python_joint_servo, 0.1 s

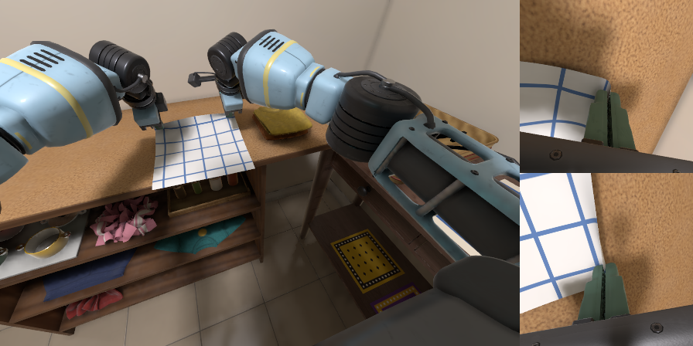R joints 129 6 -87 38 73 -70 -55, 796 -115 900, 51 0 -86, 86 0 51, 2. L joints 130 4 -92 40 -105 69 -50, 789 92 901, 52 0 -85, 85 1 52, 2. Torso joints 289. Base. Head -19 45. Camera 227 -26 1192, 67 -23 -70, -32 -95 0
right.servo_j([2.246, 0.102, -1.520, 0.669, 1.277, -1.216, -0.967])
right.gripper.move(0.002)
left.servo_j([2.273, 0.072, -1.600, 0.697, -1.827, 1.200, -0.878])
left.gripper.move(0.002)
torso.move(0.289)
base.move(0.000, 0.000, 0.000)
head.move(-0.329, 0.781)

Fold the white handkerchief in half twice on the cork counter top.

right.servo_j([2.246, 0.102, -1.521, 0.671, 1.275, -1.215, -0.965])
right.gripper.move(0.000)
left.servo_j([2.273, 0.072, -1.600, 0.699, -1.826, 1.200, -0.877])
left.gripper.move(0.000)
head.move(-0.326, 0.781)
